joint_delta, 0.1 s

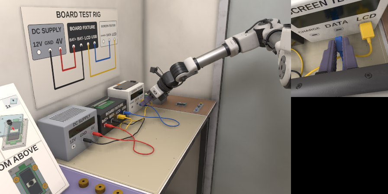R joints 67 102 -113 111 -129 29 59, 834 -90 50, 69 17 -70, 23 -97 -1, 12. Torso joints 641. Base. Camera 174 731 430, 59 -74 -32, -78 -62 0

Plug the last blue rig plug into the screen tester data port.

R487504497485515501494489 B500500500
